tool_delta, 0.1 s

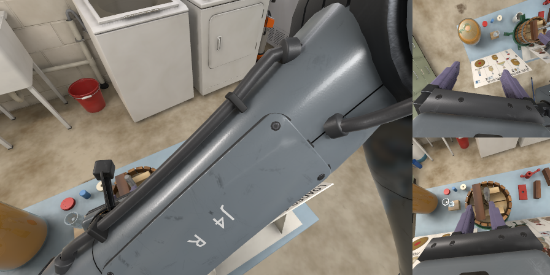R -179 412 145, -31 76 58, 88 0 47, 35. L -520 142 -45, 1 98 22, 100 -1 0, 94. Base. Head -29 53. Camera 706, 0 80 60, 100 0 0

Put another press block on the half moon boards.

R535525482498499502500 L500500500 B500500500 E501500
